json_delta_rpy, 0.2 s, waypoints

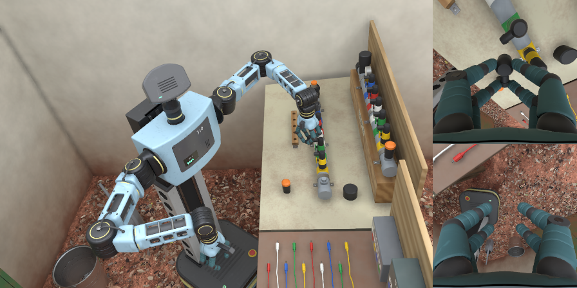R 406 -252 216, 0 0 -100, 12 -99 0, 35, tips 18 -25 131, 19 26 131, -19 25 131, -19 -25 131. L 351 409 208, 0 -1 -100, 100 -1 0, 17, tips 19 16 130, 19 -18 130, -19 -12 130, -19 12 130. Base. Camera 1041 -617 1380, -59 46 -67, 73 65 -20

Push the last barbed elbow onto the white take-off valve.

{"right": {"position": {"x": 0.1, "y": -0.6, "z": -0.2}, "rotation": {"roll": -0.3, "pitch": 0.1, "yaw": 0.0}, "thumb": {"thumb_x": 0.1, "thumb_y": -0.4, "thumb_z": 0.0}, "index": {"index_x": 0.0, "index_y": 0.4, "index_z": 0.0}, "middle": {"middle_x": 0.0, "middle_y": 0.6, "middle_z": 0.2}, "ring": {"ring_x": 0.0, "ring_y": 0.2, "ring_z": 0.0}}, "left": {"position": {"x": -31.4, "y": 108.5, "z": -2.1}, "rotation": {"roll": 0.4, "pitch": -0.1, "yaw": -44.3}, "grip": 0.03, "thumb": {"thumb_x": -0.2, "thumb_y": -14.6, "thumb_z": -5.8}, "index": {"index_x": 0.0, "index_y": 22.7, "index_z": -10.9}, "middle": {"middle_x": 0.0, "middle_y": 22.5, "middle_z": -11.8}, "ring": {"ring_x": 0.0, "ring_y": -22.0, "ring_z": -11.1}}, "base": {"forward": -0.2, "left": 0.3, "turn_left": 0.0}}
